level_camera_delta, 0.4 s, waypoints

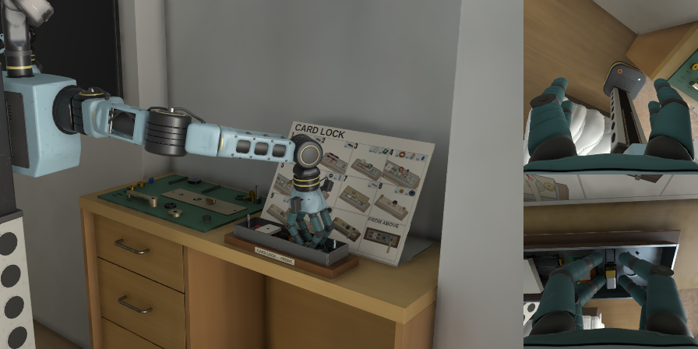R 116 565 1425, 9 99 7, 74 -2 -67, 20, tips 19 -18 131, 19 18 131, -19 19 131, -19 -15 130. L -726 356 2018, 0 100 0, 98 0 -18, 112, tips 19 66 131, 19 -66 131, -19 -66 131, -19 66 131. Base. Camera 613, 0 27 96, 100 0 0

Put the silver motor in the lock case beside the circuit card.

R499490499500500500503t500497501i500502500m500501500r500489502 L500500500500500500500 B500500500
